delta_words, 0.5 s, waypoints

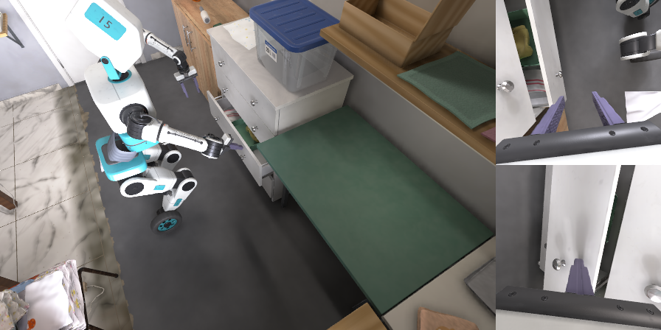R -95 1303 1074, 66 66 36, 58 -75 31, 0. L -400 1130 1397, 7 100 4, -88 9 -48, 68. Base. Camera 1452, -3 81 58, 100 4 0

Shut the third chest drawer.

R right 45 down 1 away 25 tipaway 3 tipright 4 open 1 L right 0 B500500500
